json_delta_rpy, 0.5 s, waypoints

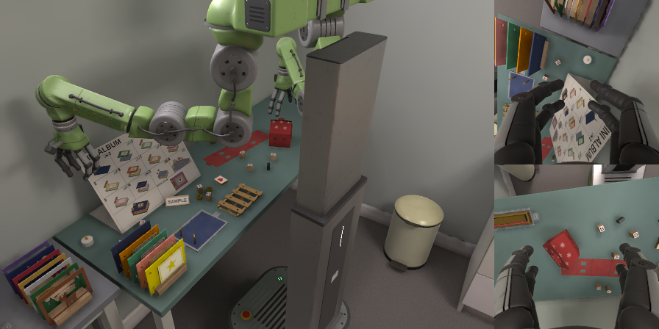R 325 -369 226, 0 0 -100, 0 100 0, 126, tips 18 -74 147, 18 74 147, -18 74 147, -18 -74 147. L 461 487 296, 0 0 -100, 92 40 0, 38, tips 18 27 147, 18 -27 147, -18 -27 147, -18 27 147. Base. Camera -511 843 925, 54 -62 -56, -76 -65 -2

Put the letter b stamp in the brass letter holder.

{"right": {"position": {"x": 0.5, "y": 2.1, "z": 0.6}, "rotation": {"roll": 0.0, "pitch": 0.1, "yaw": 0.0}}, "left": {"position": {"x": 0.3, "y": 2.7, "z": -1.4}, "rotation": {"roll": -0.1, "pitch": 0.1, "yaw": 0.0}, "grip": 0.31, "thumb": {"thumb_x": 0.0, "thumb_y": -0.2, "thumb_z": 0.0}, "index": {"index_x": 0.0, "index_y": -0.3, "index_z": 0.1}, "middle": {"middle_x": 0.0, "middle_y": -0.4, "middle_z": 0.1}, "ring": {"ring_x": 0.0, "ring_y": 0.4, "ring_z": 0.1}}, "base": {"forward": 36.0, "left": -42.5, "turn_left": 5.4}}
